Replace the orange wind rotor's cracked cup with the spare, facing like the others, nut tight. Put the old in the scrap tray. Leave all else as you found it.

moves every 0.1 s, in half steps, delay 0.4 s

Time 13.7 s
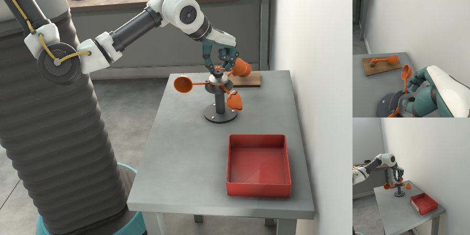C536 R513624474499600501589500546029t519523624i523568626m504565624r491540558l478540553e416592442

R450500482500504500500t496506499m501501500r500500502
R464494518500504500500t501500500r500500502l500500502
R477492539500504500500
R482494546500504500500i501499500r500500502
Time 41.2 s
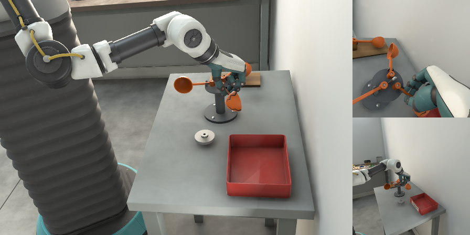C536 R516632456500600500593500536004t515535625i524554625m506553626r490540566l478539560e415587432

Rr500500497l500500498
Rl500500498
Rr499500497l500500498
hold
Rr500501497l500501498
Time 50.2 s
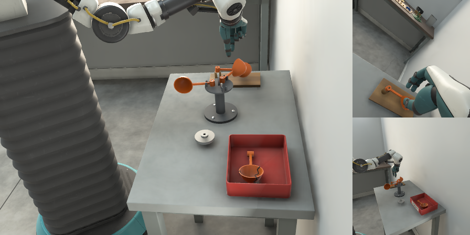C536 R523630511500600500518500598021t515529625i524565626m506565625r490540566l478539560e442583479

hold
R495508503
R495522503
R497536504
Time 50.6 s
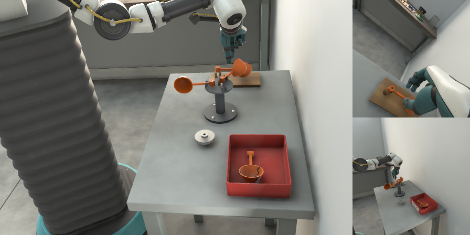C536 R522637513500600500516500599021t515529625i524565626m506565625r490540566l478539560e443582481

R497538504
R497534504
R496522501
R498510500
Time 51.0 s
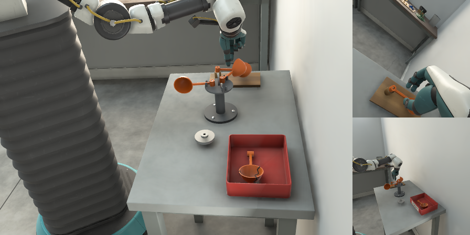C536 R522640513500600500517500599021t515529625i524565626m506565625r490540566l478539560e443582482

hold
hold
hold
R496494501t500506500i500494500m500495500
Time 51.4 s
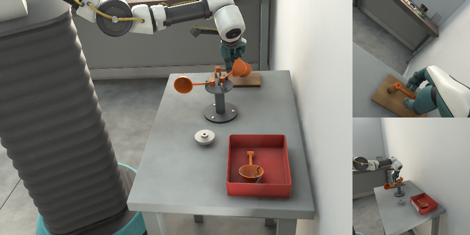C536 R522647514500600500517500599021t515529625i524565626m506565625r490540566l478539560e444581483

hold
R498494502t500506500i500493500m500495500
Rt500506500i500493500m500495500
Rt500505500i500493500m500495500
Rt500505500i500493499m500495500
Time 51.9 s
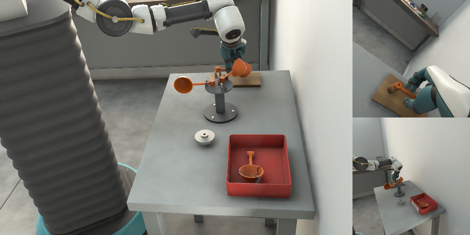C536 R522647514500600500517500599016t515532625i524562626m506562625r490540566l478539560e444581483

Rt500501500i499498499m500495500
Rt501506498i499496498m500499499
Rt501511496i498494498m500498498r500500498l501500498
Rt502516495i498492498m500496497r500500497
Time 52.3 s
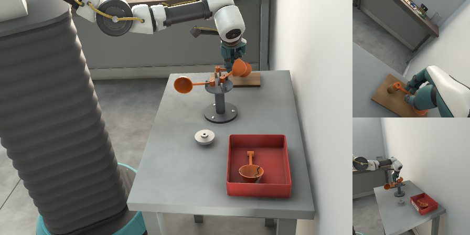C536 R522647514500600500517500599004t515537625i524555627m506556626r490540566l478539560e444581483

Rm500494497r500500497l501501497
Ri498491497r500500497
R496494499r500500497l501500497
R496490499r500500497l500500498
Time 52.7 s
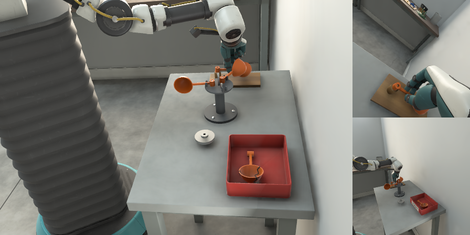C536 R522647514500600500517500599002t515538625i524554626m506556625r490540565l479539559e444581483

R496486501
R498478502i498492497r500501497l500500498
R498474502
R498470500r500501498l500501498
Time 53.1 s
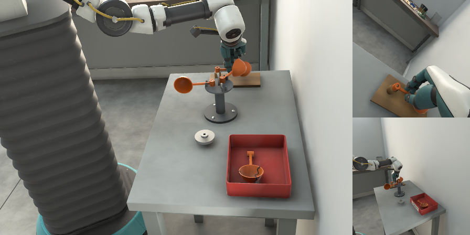C536 R522647514500600500517500599001t515538625i524554626m507555625r490540561l479539555e444581483

R496474501498500500500
Rr499501498l500501498
hold
hold
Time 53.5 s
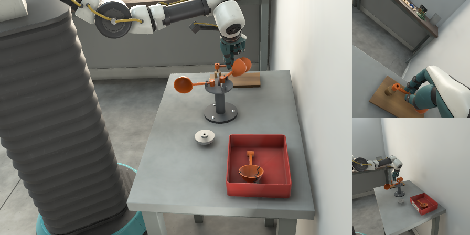C536 R522643514500600500517500599001t515538625i524554626m507556625r490541558l479540553e443582483

Rr500502499l500501499
hold
R498494500
R498482500
R498468498
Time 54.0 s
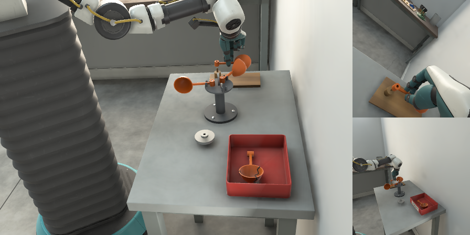C536 R522641514500600499517501599001t515538625i524554626m507556625r490543556l478541551e443582482

R497448493500504498500
R494432487500508498500
R492424476500514500500
R492424464500520500500
R492432452502528500500
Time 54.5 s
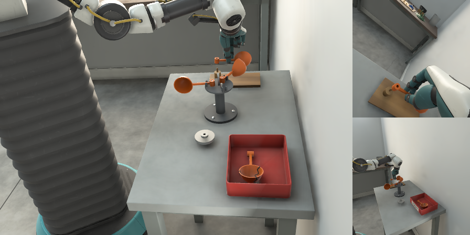C536 R522637513500600499517501599001t515538625i524554626m507556625r490543555l478542551e443583482

R493440442502532498500
R492452438500534498500
R491458436500538500500
R489468431500540500500
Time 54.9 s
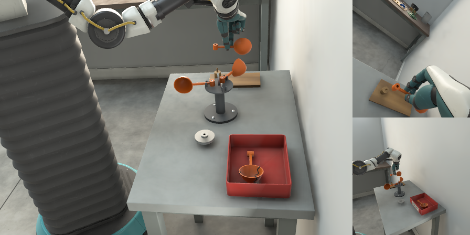C536 R521622507501600500529500596001t515538625i524554626m507556625r490543555l478542551e440586475

R489474431500540498500
R490482429498540498500
R490488427498540498500
R490496427500540498500
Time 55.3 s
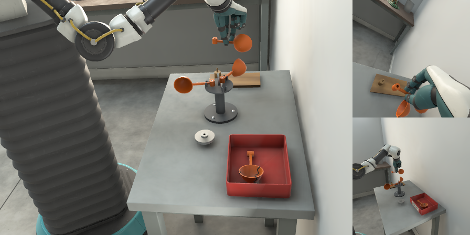C536 R520612494502600500553499585001t515538625i524554626m507556625r490543555l478542551e435588461

R490502429500542498500
R490508429498540498500
R491516432498540498500
R491530436498538500500
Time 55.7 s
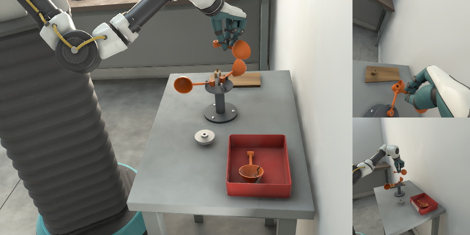C536 R518610478503600499575498566001t515538625i524554626m507556625r490543555l478542551e428587446

R491542444500532500500
R494550461500522500500
R497548481498512500500
R499538496498506500500
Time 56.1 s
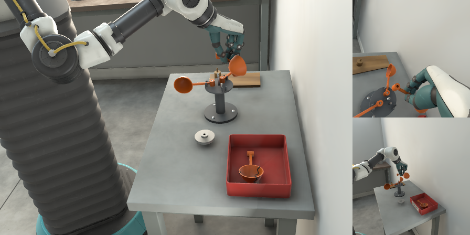C536 R517613463504600498591497542001t515538625i524554626m507556625r490543555l478542551e420584432

R498524500t503515495i499493498
R498510502
hold
hold
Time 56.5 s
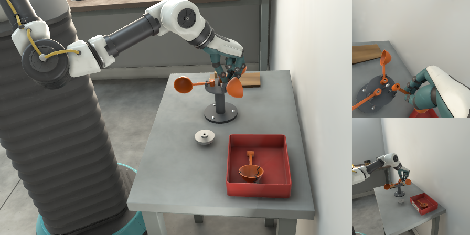C536 R516623456503600497596498529001t515538625i524554626m507556625r490543555l478542551e414585430

hold
R500496502
hold
R502496502
R502498502
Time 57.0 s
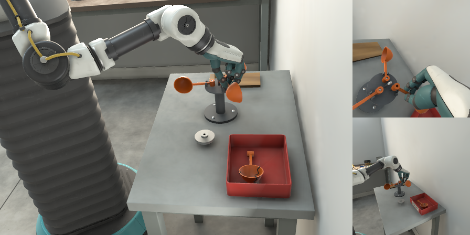C536 R516626456504600496596498528001t515538625i525554627m507556625r490543555l478542551e413587431

hold
hold
hold
R496500501502498498500
R496504499507498497500
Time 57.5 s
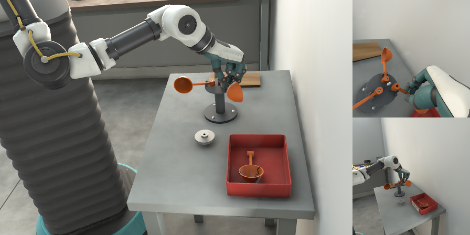C536 R516626456504600496596498528001t515538625i525554627m507556625r490543555l478542551e414587432

R496502499
hold
hold
hold
hold
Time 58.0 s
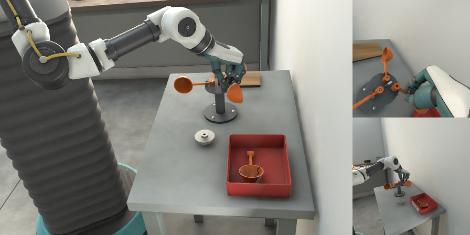C536 R516626456505600498596496529001t515538625i525554627m507556625r490543555l478542551e413586430

R497498504
hold
R498498502
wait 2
R500498500500500502500
hold
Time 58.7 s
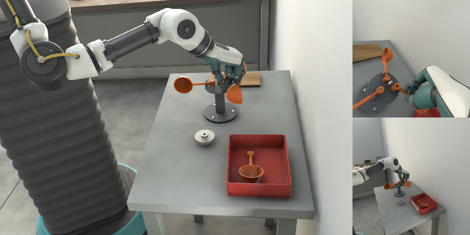C536 R516627456505600499596496529001t515538625i525554627m507556625r490543555l478542551e413586430

R500498502
R500500502
R500502502
R500504502
R498504502
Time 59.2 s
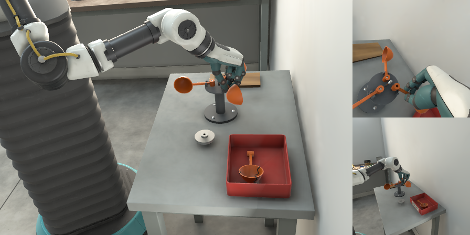C536 R516627455504600499596497529001t515538625i525554627m507556625r490543555l478542551e413586430

R498506502
hold
hold
hold
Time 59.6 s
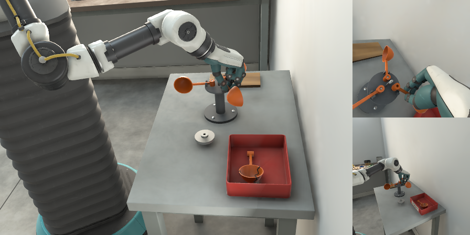C536 R516628455504600499596496529001t515538625i525554627m507556625r490543555l478542551e413586431

hold
hold
R500496500
hold
hold
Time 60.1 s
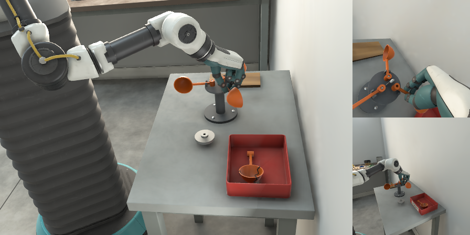C536 R516629455504600499596496529001t515538625i525554627m507556625r490543555l478542551e413587431

R498500500
R498506500
R500510500498502498500
R500508502
hold
R498504500
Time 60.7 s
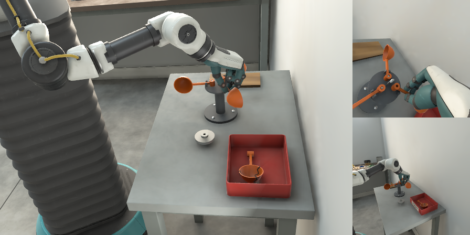C536 R516630455504600499596496529001t516538625i525554627m507556625r490543555l478542551e413587431

hold
hold
R500498502500500500500
hold
hold
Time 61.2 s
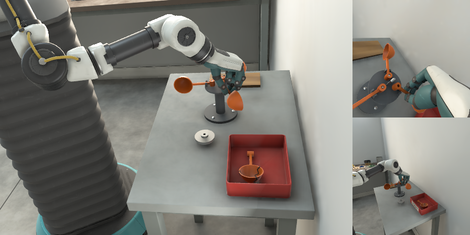C536 R516631455505600499596495528001t516538625i525553627m507556626r490543555l478542551e412588432

hold
R500498502
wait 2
R500498502
Rt503514495i497493497m499494497
R500500502t501507498i499497499m499497499
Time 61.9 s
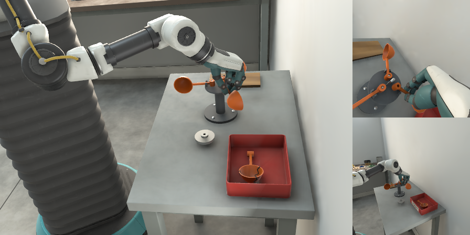C536 R516631455505600499596495528001t516538625i525553627m507556626r490543555l478542551e412588432

R500504502t500499500i501500500m500501500
R498502500500498502500t500498500i500502500m500502500
Rt500496500i500504500m501504500
R500492502t500490500i500515500m500511500r500498502l500499502
R499480504t500491499i499513499m500508500r500499504l500499503
R499464504i499507499r500498507l501498506
R497452504498502500500t499499499l501499504
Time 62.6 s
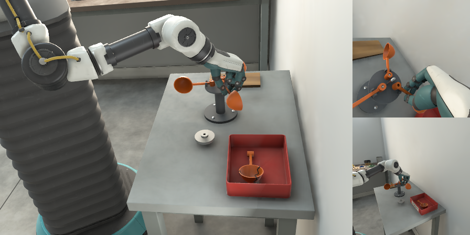C536 R516631455504600499596496529005t516536625i525555627m507557626r490543555l478542551e412588432

R498454502i499499500r500499503
R498466502r500500502l500500502
R500482502r500500502
R500492502i500499500r500500502
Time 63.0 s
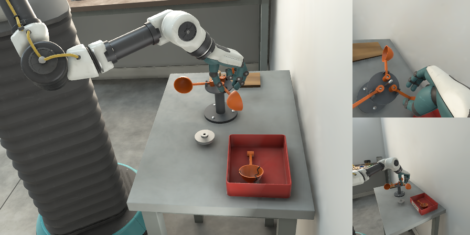C536 R516627455504600499596496529024t516527624i524567626m507566626r490541561l478540555e413586431

Rr500500502l501500502
hold
Rt500499501i500501500m500501500
R496490499500498498500t500487501i500513500m500513500
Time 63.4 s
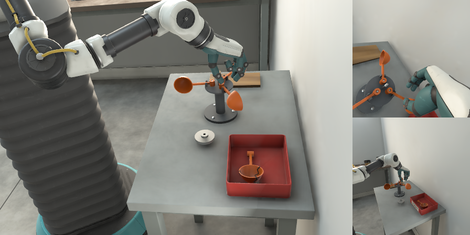C536 R516621455504600498596496528023t515528624i524566626m507566626r490541564l478540558e414584428

R494478497500496500500t500479500i500521500m500521500
R484470487500486500500
R468468472502472502500
R454484460501460504500
R447504455501454504500
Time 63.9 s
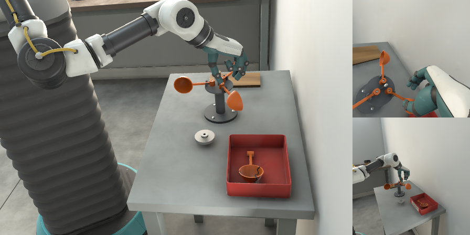C536 R516620455505600498596496529037t515521625i524573626m507574626r490541566l479540559e414583427

R446524457501454504500
R450548457499456504500
R458572460499460504500
R466588470500470502500
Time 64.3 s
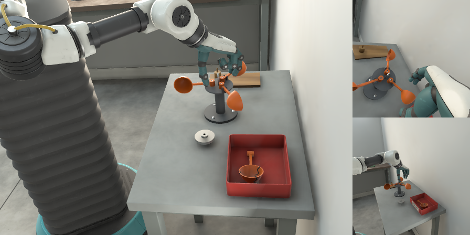C536 R509616448503600499587498549065t515507624i524587626m507587626r490541566l479540559e412566411

R477590482502480502500
R487580494500488502500
R494564501
R498542502498498500500
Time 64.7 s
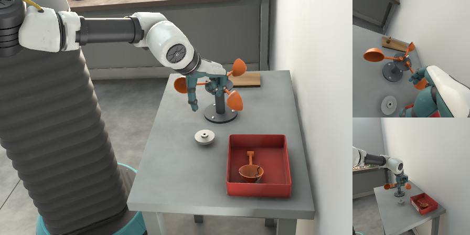C536 R499629439501600500569500572065t515507624i524587626m507587626r490541566l479540559e411549403

R498524502
hold
hold
hold
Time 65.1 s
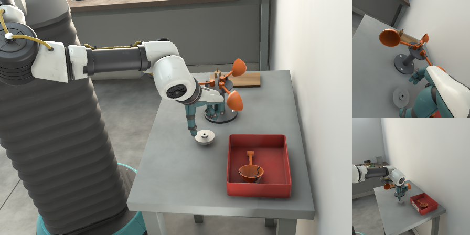C536 R497645438500600501563500577065t515507624i524587626m507587626r490541566l479540559e408568411

R500498502
hold
R500498502
R500506502
R500514502
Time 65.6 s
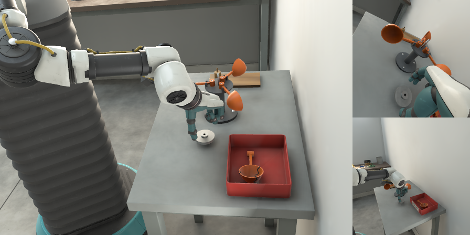C536 R497647438500600500563500577065t515507624i524587626m507587626r490541566l479540559e408571414

R498522502
R500526502
R499522504
R500514502
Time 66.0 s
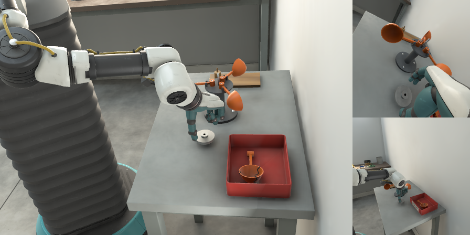C536 R497648437500600500563500577065t515507624i524587626m507587626r490541566l479540559e408572414

hold
hold
Rt500502500m500499500
Rt500506500i500496500m500495500
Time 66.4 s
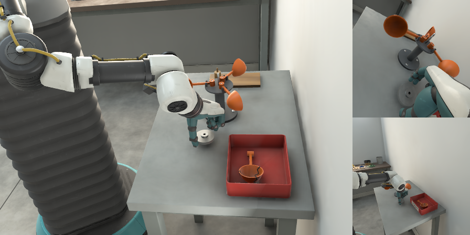C536 R497653438500600500563500577065t515507624i524587626m507587626r490541566l479540559e409577418

hold
Rt500505500m500495500
Rt500504500i500496500m500495500
Rt500504500i500496500m500494500
Rt500504500i500496500m500494500
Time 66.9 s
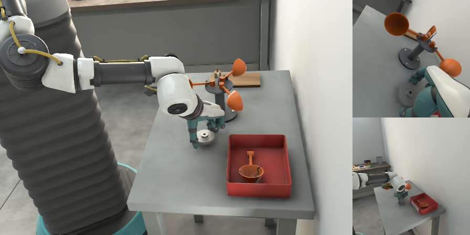C536 R497654437500600500563500577062t515509624i524586626m507585626r490541566l479540559e409577419

Rt500499500i500495499m500499499
Ri500495499
Rt500501500i500499500m500498499
Rt501508499m500496499l500500499
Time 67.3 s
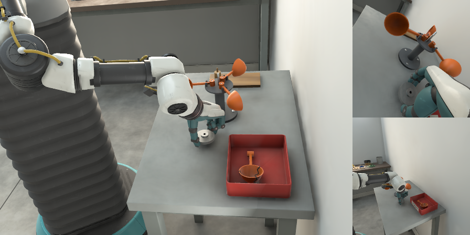C536 R497654437500600500563500577051t515514624i524580626m507579626r490541566l479540559e409577419

Rt501513499i500497500m499494499r500500497l500500497
Rt501513498i499495499m499494499
Rt500511499i499494499m500493499r500500497
Rt500512499i499494499m500492499r500500497l501501498
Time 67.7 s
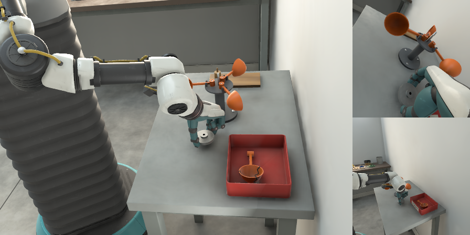C536 R497654437500600500563500577050t515512624i524577625m507577625r490541566l479540559e409577419

Rl501501498
Rm500493499r500500497l501501498
Rr500500497l500500498
hold
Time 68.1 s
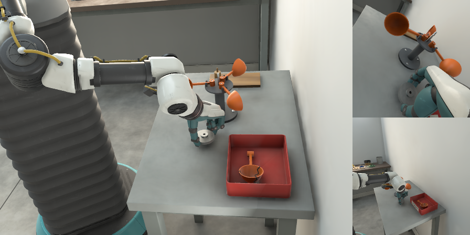C536 R497654437500600500563500577047t515515624i523578625m506577625r490541563l479540557e409577419

R498492502r500501497l500500498
R498484502
R500470502
R500458502m500493498r499501499l500501499
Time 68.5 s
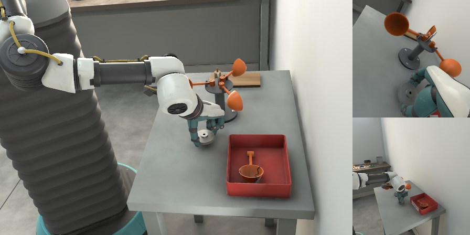C536 R497654438500600500563500577047t515515624i523577625m506576626r490541559l479541554e409577419

R501440506500502500500
R504424513500504500500
R508416524500510500500
R510416534500514500500
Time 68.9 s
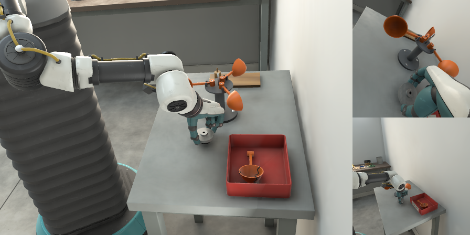C536 R497651437500600500563500577047t515515624i523577625m506576626r490542557l479541552e409575417

R517422545500520500500
R521430554500524500500
R524442561502528500500
R527452567502532500500
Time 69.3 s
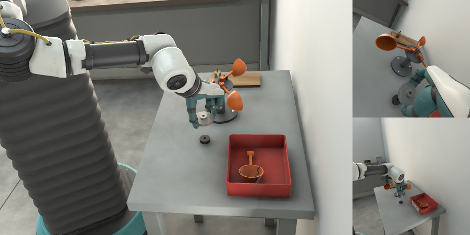C536 R498637440500600500566500575047t515515624i523577625m506576625r490542556l478542551e409564409

R529464570500534500500
R530472572500534500500
R528486565500532500500t499512498i500495500r500501499
R523500557498526500500
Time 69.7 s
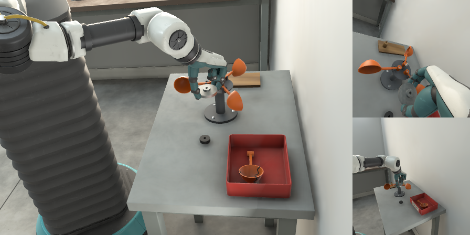C536 R502623450500600500577500563047t515515624i523577625m506576625r490542556l478542551e410561408

R514510539498516500500
R505516517
R500512502500502500500
hold
